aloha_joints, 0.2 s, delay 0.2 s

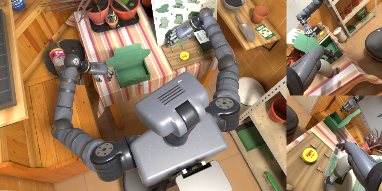R joints 60 41 -38 49 93 -90 -95, 627 -360 838, 17 5 -98, 1 100 5, 96, tips 15 -22 118, 21 116 119, 4 115 121, -12 113 118, -28 105 101. L joints 52 32 -41 82 91 -90 -62, 542 136 851, -1 -7 -100, 14 99 -7, 28, tips 15 -26 124, 23 -68 126, 6 -68 125, -10 -41 66, -22 -39 59. Torso joints 617. Base. Camera -84 161 1880, 40 -16 -90, -38 -93 0
[0.913, 0.553, -0.715, 1.430, 1.581, -1.570, -1.082, 0.29, 0.015, -0.026, 0.124, 0.023, -0.068, 0.126, 0.006, -0.068, 0.125, -0.010, -0.041, 0.066, -0.022, -0.039, 0.059, 1.045, 0.716, -0.656, 0.860, 1.623, -1.571, -1.656, 1.00, 0.015, -0.022, 0.118, 0.021, 0.116, 0.119, 0.004, 0.115, 0.121, -0.012, 0.113, 0.118, -0.028, 0.105, 0.101, 0.617, 0.000, 0.000, 0.000]

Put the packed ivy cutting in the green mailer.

[0.912, 0.553, -0.715, 1.431, 1.581, -1.570, -1.082, 0.29, 0.016, -0.026, 0.124, 0.023, -0.068, 0.126, 0.006, -0.068, 0.125, -0.010, -0.041, 0.065, -0.021, -0.038, 0.059, 0.925, 0.799, -0.620, 1.277, 1.628, -1.507, -1.345, 1.00, 0.015, -0.019, 0.118, 0.021, 0.109, 0.122, 0.004, 0.112, 0.121, -0.012, 0.113, 0.118, -0.028, 0.106, 0.101, 0.617, 0.000, 0.000, 0.000]
